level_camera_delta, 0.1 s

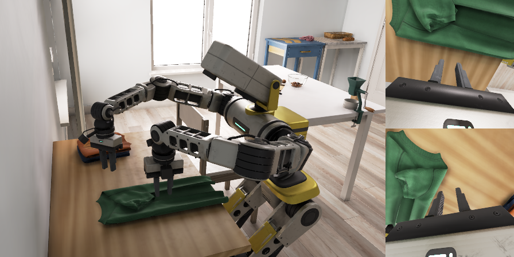R -285 617 1029, 5 100 -7, -87 8 48, 29. L -73 595 853, -2 100 7, 95 -1 31, 28. Base. Camera 710, 1 41 91, 100 -3 0

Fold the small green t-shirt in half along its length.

R499505494499517497500 L473502484500481499500 B500500500
